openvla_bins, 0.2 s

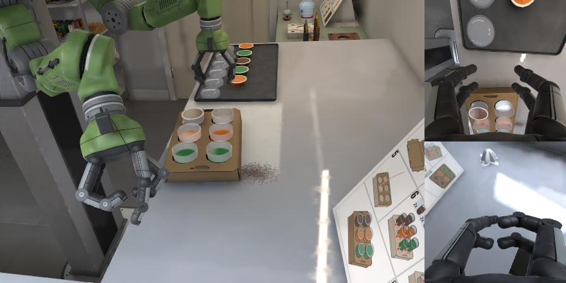R -113 107 509, 31 94 -16, -93 27 -23, 0, tips 0 0 147, 18 11 108, -18 11 108, -18 -11 108. L 11 -192 1064, 9 82 56, 99 0 -16, 65, tips 19 41 147, 18 -40 146, -18 -40 146, -18 41 147. Base. Camera 545, -9 -82 -56

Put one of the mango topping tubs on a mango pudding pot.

128 128 128 128 128 128 0 128 128 128 128 128 128 128 128 128 128 128 128 146 106 160 128 130 129 133 128 128 128 128 128 128 128 128 128 128 128 128 128 128 128
